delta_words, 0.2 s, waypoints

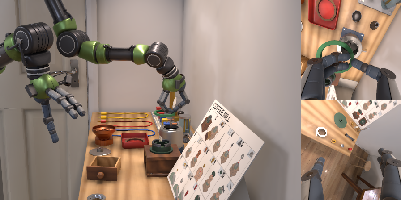R -215 296 991, 52 77 -37, 53 -63 -57, 126, tips 0 -75 146, 12 74 147, -12 74 147. L 90 394 1498, -1 100 0, 95 1 31, 2, tips 0 9 128, 12 -10 131, -12 -10 131. Base. Camera 551, 0 22 97, 100 -1 0

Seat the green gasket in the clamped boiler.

R right 0 L right 25 down 15 away 10 tipaway 0 close 2t500495497i500505497m500505497
